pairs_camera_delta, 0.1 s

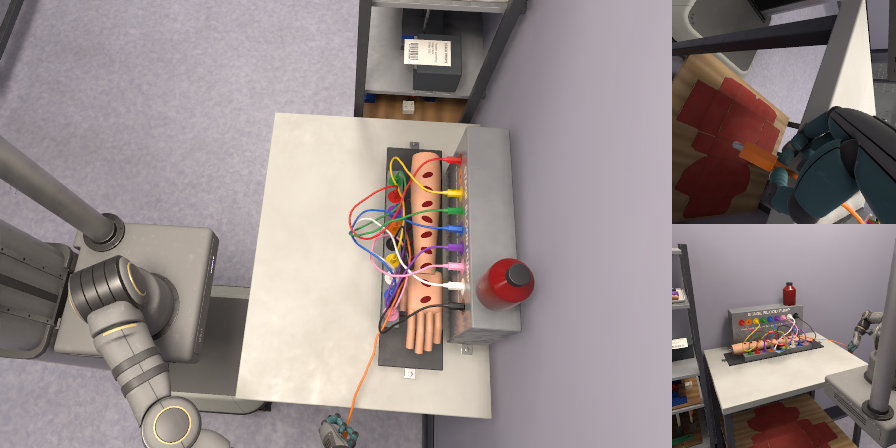R 27 427 1012, 53 -1 85, -73 -52 45, 0, tips 15 31 90, 16 45 91, 5 37 57. Base. Camera 1901, -1 -35 -94

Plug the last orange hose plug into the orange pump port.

position x=-4 y=-37 z=-53 rotation rx=-11.1 ry=-10.5 rz=-13.0 thumb thumb_x=+1 thumb_y=+11 thumb_z=-6 index index_x=+1 index_y=-9 index_z=-5 middle middle_x=+0 middle_y=+0 middle_z=-2 | base forward=+0 left=+0 turn_left=+0.0
